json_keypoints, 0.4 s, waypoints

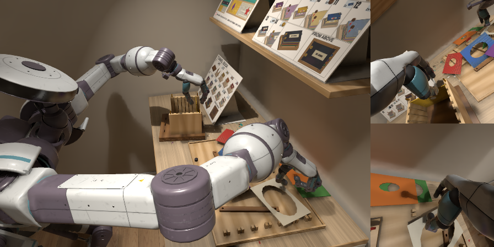R 961 -167 54, -4 0 -100, 83 -56 -3, 34, tips 22 20 139, 23 96 141, 8 54 93. L 696 319 198, 12 1 -99, -99 11 -12, 30, tips 21 -33 153, 30 -83 155, 6 -83 155. Base. Camera 501 -715 746, 11 83 -54, 99 -16 -5
{"right": {"points": [965.3, -166.9, 174.1, 938.5, -151.7, 54.9, 983.6, -182.2, 53.3], "thumb": [21.7, 20.5, 138.8], "index": [23.2, 96.5, 140.6], "middle": [8.5, 54.1, 92.6]}, "left": {"points": [681.0, 318.1, 317.4, 671.0, 322.3, 195.3, 720.4, 316.6, 201.4], "thumb": [21.4, -32.6, 153.4], "index": [30.2, -82.8, 155.0], "middle": [6.0, -83.4, 154.8]}, "base": [0.0, 0.0, 0.000]}

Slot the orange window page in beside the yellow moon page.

{"right": {"points": [1001.8, -92.1, 166.5, 967.1, -87.1, 48.6, 1020.7, -94.1, 45.0], "thumb": [22.7, 20.5, 139.8], "index": [23.2, 96.4, 140.6], "middle": [8.5, 54.1, 92.8]}, "left": {"points": [681.2, 318.2, 316.9, 671.1, 322.5, 194.8, 720.6, 316.7, 200.7], "thumb": [21.6, -32.5, 153.3], "index": [30.2, -82.9, 155.0], "middle": [6.1, -83.5, 154.8]}}
